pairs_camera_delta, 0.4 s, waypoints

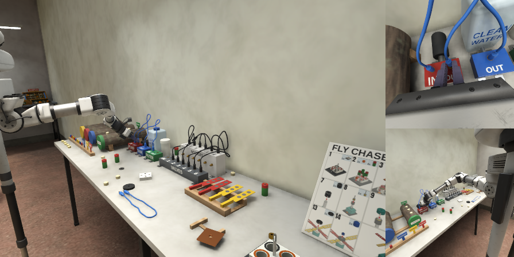R -382 79 1689, 60 55 58, 61 15 -78, 13. Base. Camera 504, -4 -97 -22

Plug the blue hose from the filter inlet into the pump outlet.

position x=+0 y=+8 z=+2 rotation rx=-0.1 ry=+0.0 rz=+0.1 grip=-12
